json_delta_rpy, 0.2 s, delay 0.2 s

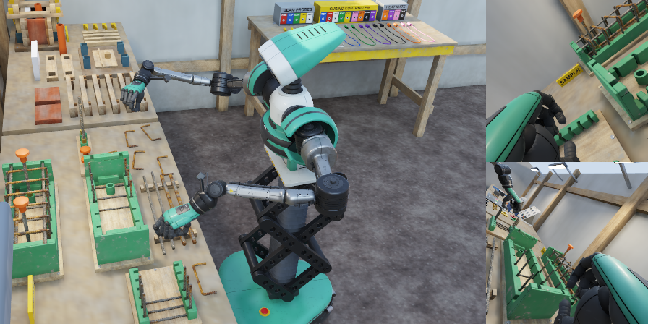R 577 -301 240, 25 51 -82, 37 73 57, 9, tips 18 30 106, 18 64 108, 6 43 74, -10 40 66, -21 39 60. L 526 389 178, 18 1 -98, -98 -7 -18, 16, tips 17 -25 106, 17 -68 108, 6 -44 75, -10 -40 66, -21 -39 59. Base. Camera 696 1618 1284, -25 -80 -55, -97 25 7

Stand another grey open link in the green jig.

{"left": {"position": {"x": -9.6, "y": 35.9, "z": -3.4}, "grip": 0.16}}
